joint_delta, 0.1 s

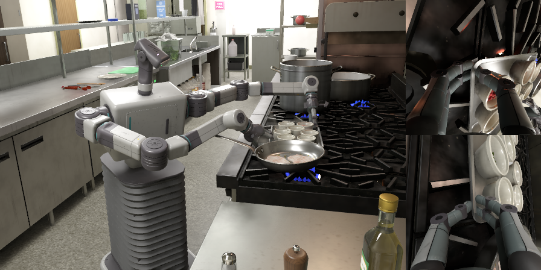R joints 88 -22 -85 84 54 -51 52, 400 461 936, 6 78 -63, 50 52 69, 0, tips 0 -9 145, 12 11 147, -12 5 146. L joints 99 111 -88 56 -53 88 -100, 339 815 938, 46 -30 -83, 60 -59 54, 0, tips 0 8 146, 12 -8 146, -12 -8 146. Torso joints 150. Camera 1647 -645 1521, -81 49 -31, 53 85 -3

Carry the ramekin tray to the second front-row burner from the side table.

R501502502504502499498501t500499500i500501500m500501500 L499499502497501503500500t500501500i500499500m500499500
